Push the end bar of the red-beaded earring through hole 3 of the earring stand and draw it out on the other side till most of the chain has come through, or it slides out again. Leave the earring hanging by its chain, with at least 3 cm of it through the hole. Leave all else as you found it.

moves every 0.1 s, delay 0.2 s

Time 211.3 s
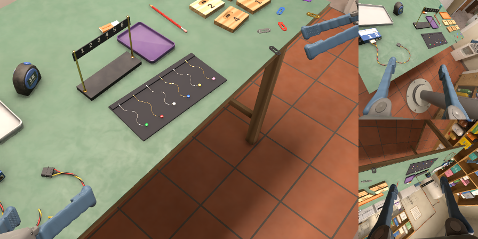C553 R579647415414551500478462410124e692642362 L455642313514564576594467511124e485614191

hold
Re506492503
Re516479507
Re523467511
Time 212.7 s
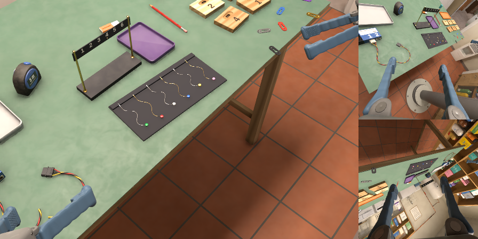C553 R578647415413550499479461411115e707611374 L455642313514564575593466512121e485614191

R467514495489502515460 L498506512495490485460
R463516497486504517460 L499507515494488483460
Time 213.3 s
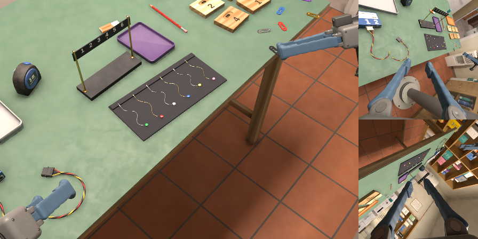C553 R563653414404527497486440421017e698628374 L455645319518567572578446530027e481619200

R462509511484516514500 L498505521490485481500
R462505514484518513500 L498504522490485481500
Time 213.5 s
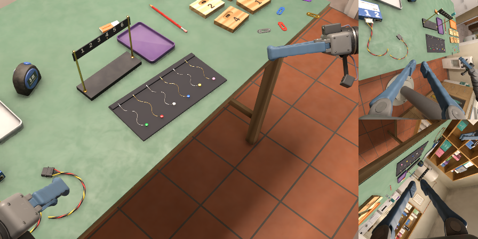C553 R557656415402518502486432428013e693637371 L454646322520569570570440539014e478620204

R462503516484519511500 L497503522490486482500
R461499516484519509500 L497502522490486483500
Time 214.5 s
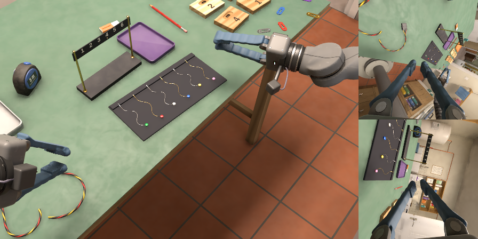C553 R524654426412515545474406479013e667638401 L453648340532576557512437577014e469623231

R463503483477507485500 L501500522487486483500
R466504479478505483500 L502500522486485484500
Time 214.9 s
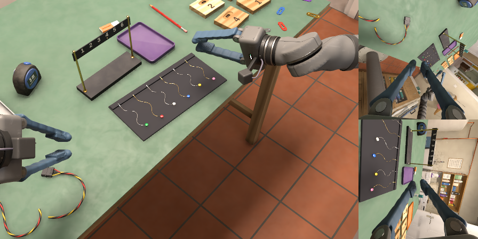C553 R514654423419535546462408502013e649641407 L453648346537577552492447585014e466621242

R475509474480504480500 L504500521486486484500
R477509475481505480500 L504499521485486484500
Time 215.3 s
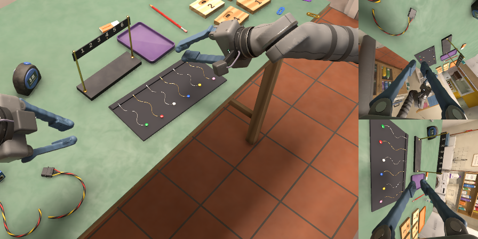C553 R505657415432562539443422525013e629644408 L455648354544578545468467589014e465619252

R482508476482509481500 L504498520485485486500
R482507477483510481500e432490493 L503498520486485487500e502494532
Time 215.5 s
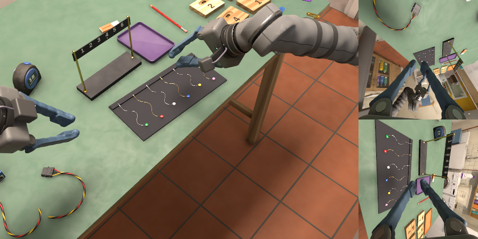C553 R502659411440572535437431535013e618645407 L455648357547577542459477588014e465617258

R483506476484512481500e434486492 L502497518486486488500
R483504476485513481500 L502497515489488490500
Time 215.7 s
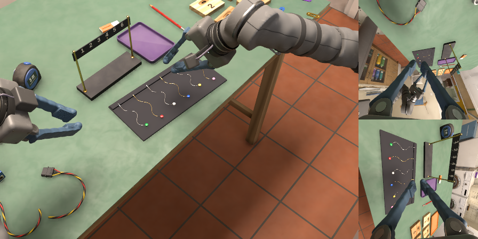C553 R500660408447579532434438542013e608645405 L456647359549577541452485587014e465616263

R484501475486514482500 L501497511491490492500
R484499473487514482500 L501498507
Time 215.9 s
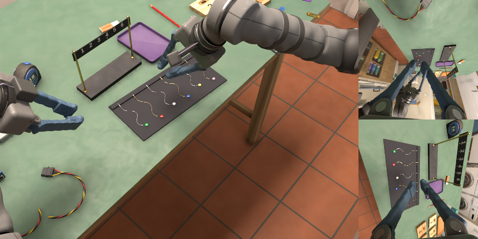C553 R498661405457586528431449552013e598642404 L456647362551577539446494584014e465615267

R485497474488514484500e448469495
R488496477490512486500e458466500
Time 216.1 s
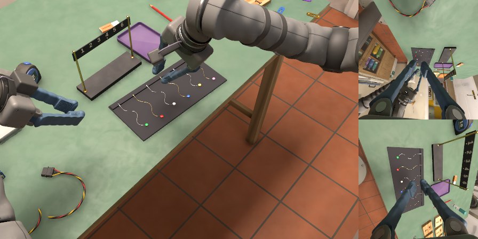C553 R495661401468592524431460560013e588639402 L456646363552577538442499581014e466614269

R491496483493509490500e470469504
R495497490496506493500
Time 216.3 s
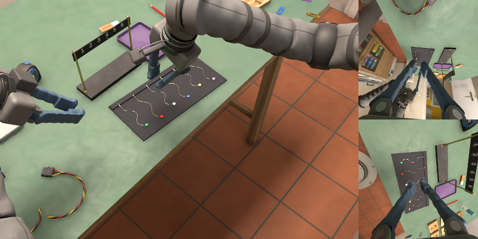C553 R493660397477595520433469567013e581634402 L456646364552577538441500581014e466614270

hold
hold
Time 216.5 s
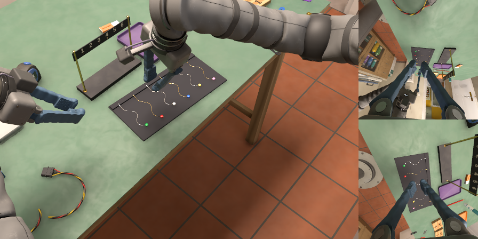C553 R492660395482597519434474571013e577630403 L456646364552577538441500581014e466614270

hold
hold
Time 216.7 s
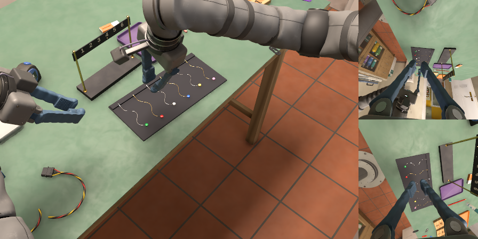C553 R492660394484597518435476572013e576628403 L456646364552577538441500581014e466614270

R500510500
R500520499
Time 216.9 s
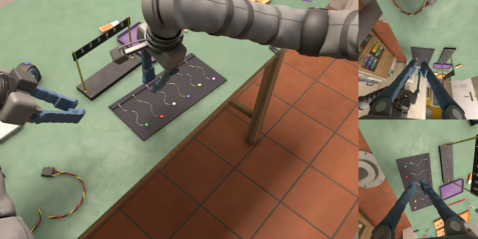C553 R491660394484597518435476572013e576628403 L456646364552577538441500581014e466614270

R499533499500499500500
R498540498
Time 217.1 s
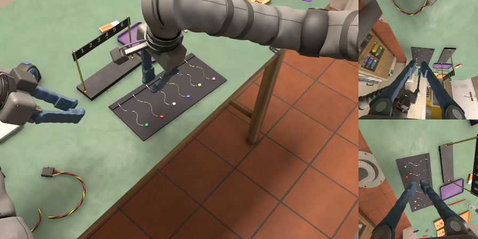C553 R491663394484597518435476572013e577630402 L456646364552577538441500581014e466614270

R499541498
R499537498e509522487
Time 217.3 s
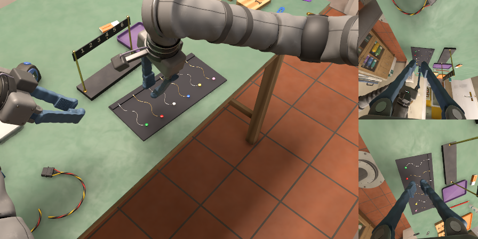C553 R491668394484597518434476571013e578633400 L456646364552577538441500581014e466614270

R499530499500499501500
R499523499
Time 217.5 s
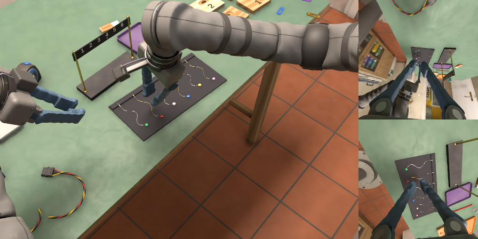C553 R491674394484597518434476571013e579636398 L456646364552577538441500581014e466614270

R499514500
R500507500
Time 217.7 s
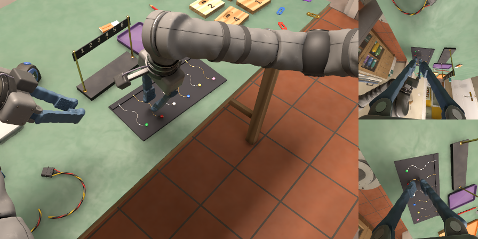C553 R491678393484597517434476571013e580639397 L456646364552577538441500581014e466614270

hold
hold
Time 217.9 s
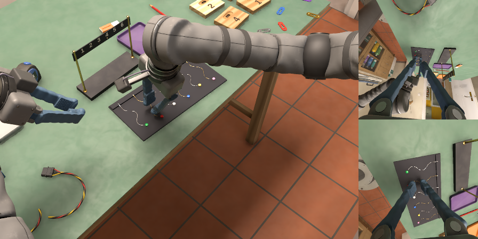C553 R491680393483597518434476571013e580639396 L456646364552577538441500581014e466614270

hold
hold
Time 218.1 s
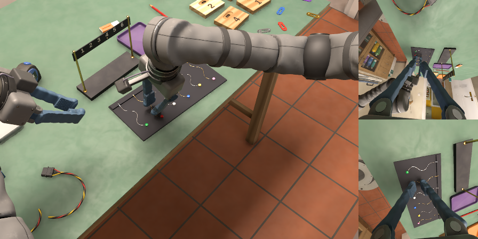C553 R491680393483597518434476571013e581640396 L456646364552577538441500581014e466614270

R500502500
R500504501
R501505501
R501506501
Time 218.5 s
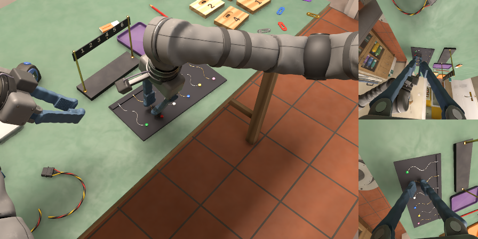C553 R491680393483597518434476571013e581640396 L456646364552577538441500581014e466614270

R501505500
R500505500
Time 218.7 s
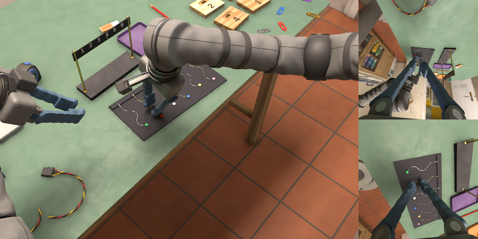C553 R491681394483597518434476571013e581640396 L456646364552577538441500581014e466614270

R500504500
R500504500
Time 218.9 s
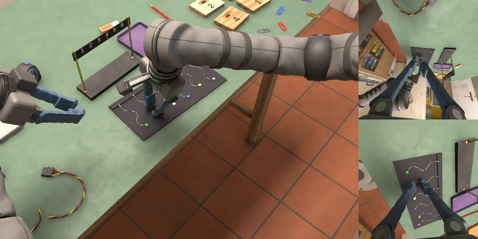C553 R491682394483597518434476571013e581640396 L456646364552577538441500581014e466614270

R500504500
R500504500
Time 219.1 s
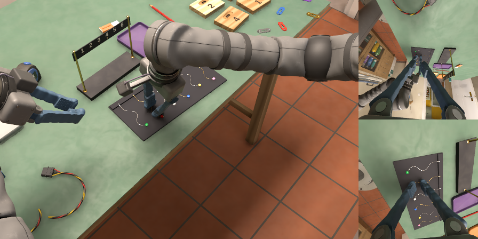C553 R491682394483597518434476571013e582641396 L456646364552577538441500581014e466614270

R500504500
R500500500
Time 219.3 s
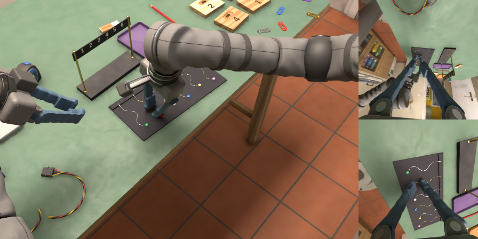C553 R491683394483597518434476571013e582641396 L456646364552577538441500581014e466614270

hold
hold
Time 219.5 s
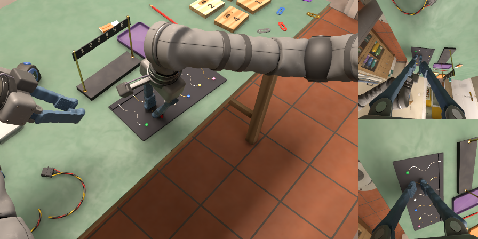C553 R491683394483597518434476571012e582641396 L456646364552577538441500581014e466614270

hold
hold
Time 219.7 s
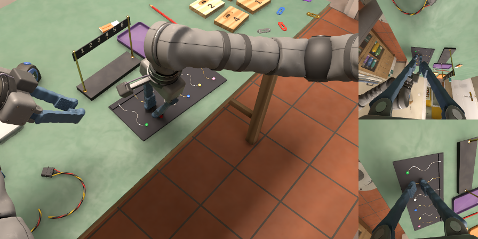C553 R491683394483597518434476571013e582641396 L456646364552577538441500581014e466614270

hold
hold
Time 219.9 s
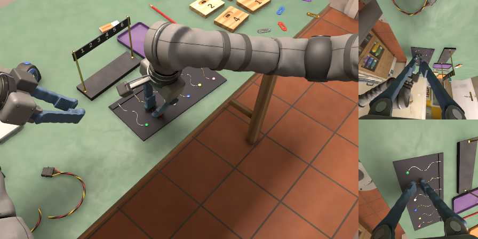C553 R491683394483597518434476571013e582641396 L456646364552577538441500581014e466614270

hold
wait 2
R503500497
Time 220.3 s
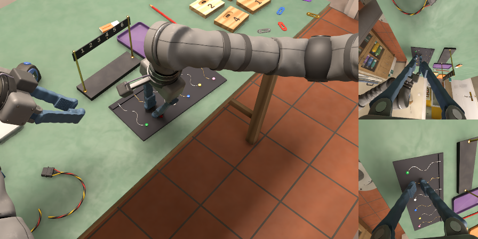C553 R491683394483597518434476571013e582641396 L456646364552577538441500581014e466614270

R506500494
R508500491
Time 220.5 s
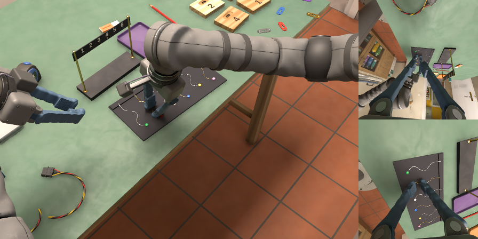C553 R491683394483597518434476571013e582641396 L456646364552577538441500581014e466614270

R509501491
R510501490
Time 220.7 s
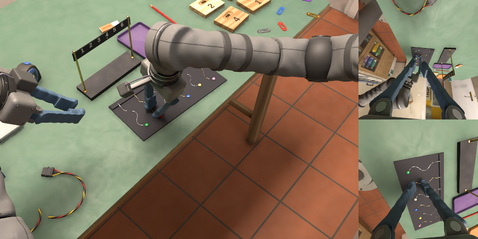C553 R492683393483597518434476571013e583641396 L456646364552577538441500581014e466614270

R510501490
hold
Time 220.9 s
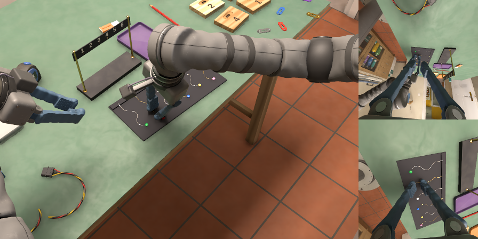C553 R494682391483597518434475571012e583642396 L456646364552577538441500581014e466614270

hold
R502499498
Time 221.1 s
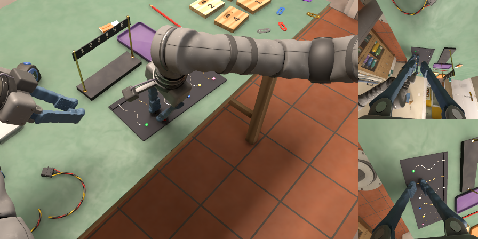C553 R495682390483597518434475571012e584642396 L456646364552577538441500581014e466614270

R502495498500500499500
R506494493498500497500
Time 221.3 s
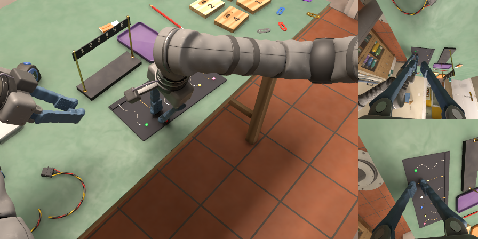C553 R495682389483597518434475571012e584642396 L456646364552577538441500581014e466614270

R510493488496500496500
R512496486
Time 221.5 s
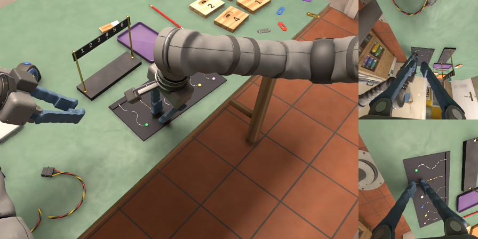C553 R496682389484597518434476571013e584642396 L456646364552577538441500581014e466614270

R511499488
R507501492
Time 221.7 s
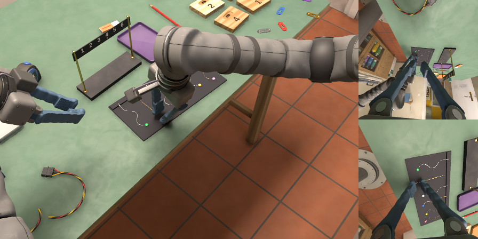C553 R497681387486598516433479571013e584642397 L456646364552577538441500581014e466614270

hold
hold
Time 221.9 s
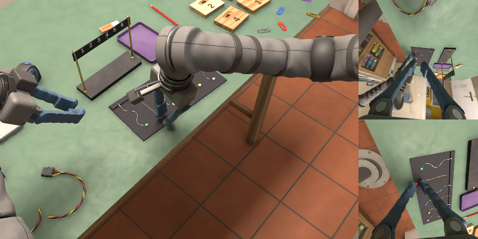C553 R499680385486598515433480571013e585642397 L456646364552577538441500581014e466614270

hold
hold
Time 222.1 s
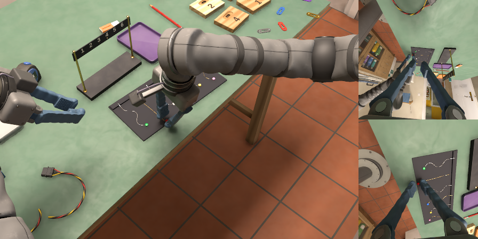C553 R500681384487598514433480572013e585642397 L456646364552577538441500581014e466614270

R499503500
R498506501
R498509501
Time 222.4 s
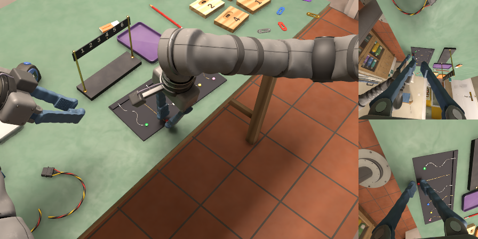C553 R500681384487598514433481572013e585642397 L456646364552577538441500581014e466614270

R499510501
R500510501
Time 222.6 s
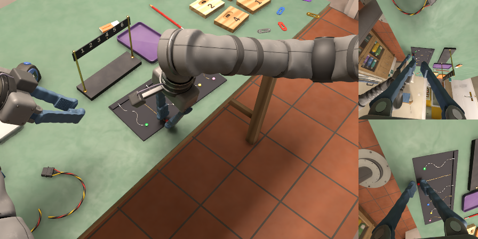C553 R499682384487598514433481572013e585642396 L456646364552577538441500581014e466614270

R500509500
hold
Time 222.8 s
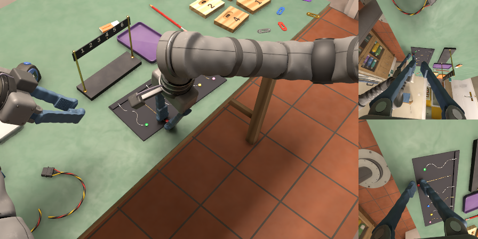C553 R499683385487598514433481572013e585643396 L456646364552577538441500581014e466614270

R500504500
R500504500500500499487
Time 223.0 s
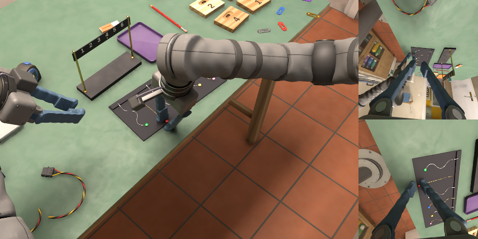C553 R499684385487598514433480572013e585643396 L456646364552577538441500581014e466614270

hold
hold
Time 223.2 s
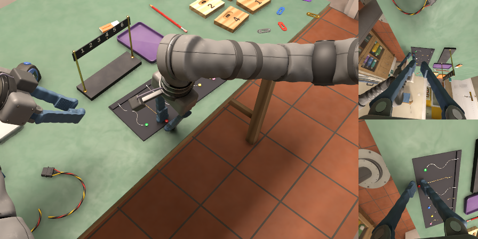C553 R499684385487598514433480571013e585643396 L456646364552577538441500581014e466614270

hold
hold
